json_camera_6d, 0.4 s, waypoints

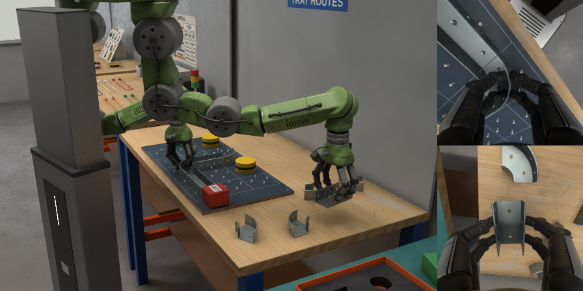R 322 129 1307, 2 94 34, -57 -27 78, 44, tips 18 -30 146, 18 29 145, -18 30 146, -18 -30 146. L -132 67 1658, 6 94 33, -96 -4 29, 0, tips 18 5 145, 18 -8 146, -18 -11 145, -18 3 144. Base. Camera 1475, -2 -94 -34
{"right": {"position": [0.322, 0.129, 1.307], "rotation": [-0.823, 0.209, -0.528, -0.567, -0.265, 0.779], "gripper": 0.044, "thumb": [0.018, -0.030, 0.146], "index": [0.018, 0.029, 0.145], "middle": [-0.018, 0.030, 0.146], "ring": [-0.018, -0.030, 0.146]}, "left": {"position": [-0.132, 0.067, 1.658], "rotation": [-0.291, 0.329, -0.898, -0.955, -0.044, 0.293], "gripper": 0.000, "thumb": [0.018, 0.005, 0.145], "index": [0.018, -0.008, 0.146], "middle": [-0.018, -0.011, 0.145], "ring": [-0.018, 0.003, 0.144]}, "base": [0.000, 0.000, 0.000]}

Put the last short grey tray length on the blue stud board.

{"right": {"position": [0.322, 0.120, 1.304], "rotation": [-0.818, 0.211, -0.535, -0.575, -0.269, 0.773], "gripper": 0.029, "thumb": [0.018, -0.010, 0.139], "index": [0.018, -0.001, 0.135], "middle": [-0.018, 0.000, 0.135], "ring": [-0.018, 0.000, 0.135]}, "left": {"position": [-0.133, 0.069, 1.658], "rotation": [-0.299, 0.328, -0.896, -0.953, -0.048, 0.300], "gripper": 0.000, "thumb": [0.018, -0.015, 0.133], "index": [0.018, 0.023, 0.126], "middle": [-0.018, 0.014, 0.132], "ring": [-0.018, -0.019, 0.131]}, "base": [0.000, 0.000, 0.000]}
